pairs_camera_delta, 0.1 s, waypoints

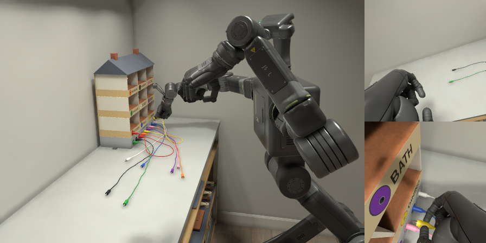R -156 -11 1833, -53 84 8, 23 5 97, 0, tips 18 35 106, 19 56 108, 6 45 62, -10 44 55, -22 43 50. L 44 -48 829, 1 83 56, 100 0 -2, 10, tips 17 -29 106, 18 -65 108, 6 -43 74, -10 -40 66, -21 -39 59. Base. Camera 602, -1 -95 -30

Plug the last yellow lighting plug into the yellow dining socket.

R: position x=-9 y=-1 z=+2 rotation rx=+0.0 ry=-0.1 rz=-0.2 grip=+1 thumb thumb_x=+2 thumb_y=+13 thumb_z=-8 index index_x=+3 index_y=-14 index_z=-9 middle middle_x=+0 middle_y=+1 middle_z=-1 ring ring_x=+0 ring_y=+1 ring_z=+0 little little_x=+1 little_y=-1 little_z=+0 | L: position x=+0 y=+0 z=+0 rotation rx=+0.2 ry=-0.2 rz=+0.2 grip=-1 thumb thumb_x=-2 thumb_y=+0 thumb_z=+0 index index_x=+0 index_y=+0 index_z=+0 middle middle_x=+0 middle_y=+0 middle_z=+0 ring ring_x=+0 ring_y=+0 ring_z=-1 little little_x=+1 little_y=+0 little_z=-2 | base forward=+0 left=+0 turn_left=+0.0
